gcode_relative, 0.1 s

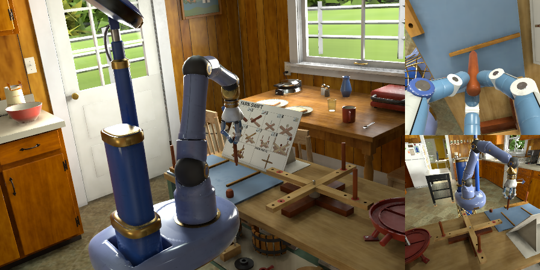R 441 241 1001, 0 1 -100, 69 -73 -1, 9, tips 0 -12 146, 12 7 146, -10 5 146. Base. Camera -651 -1132 1617, 53 79 -31, 80 -59 -11

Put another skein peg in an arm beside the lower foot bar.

G91 G1 X10.4 Y-20.1 Z2.3 A0.0 B0.0 C0.0 S7.9
